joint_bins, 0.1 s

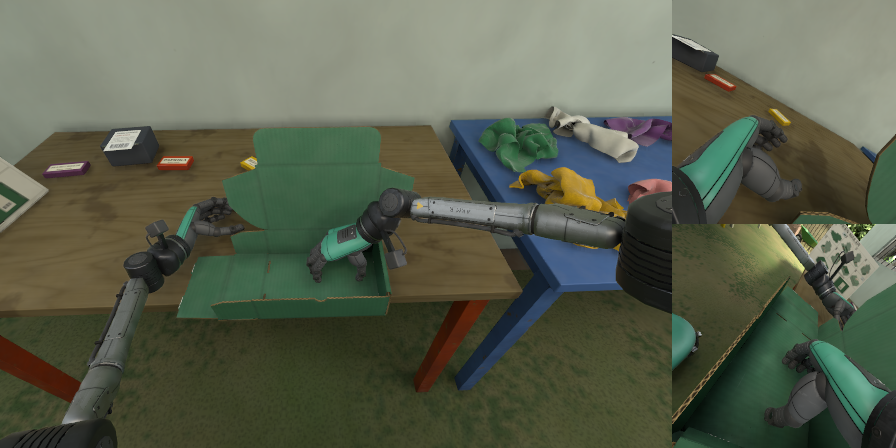R joints 79 29 -102 74 -64 42 120, 503 -23 797, 1 1 -100, 4 100 1, 71, tips 15 3 124, 20 90 125, 5 89 125, -12 90 121, -28 92 108. L joints 26 11 6 58 96 -35 -23, 660 222 833, 46 -83 -30, -89 -43 -16, 60, tips 15 -9 124, 21 -84 125, 4 -85 125, -13 -85 122, -28 -87 109. Torso joints 279. Base. Head -2 40. Camera 121 -3 1336, 71 -3 -71, -3 -100 0

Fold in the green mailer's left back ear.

128 128 128 128 128 128 128 183 128 128 128 128 128 128 127 128 129 128 128 128 128 128 128 124 127 129 131 131 124 127 160 128 128 128 128 128 128 128 128 128 128 128 128 128 128 128 128 128 128 128 128 128
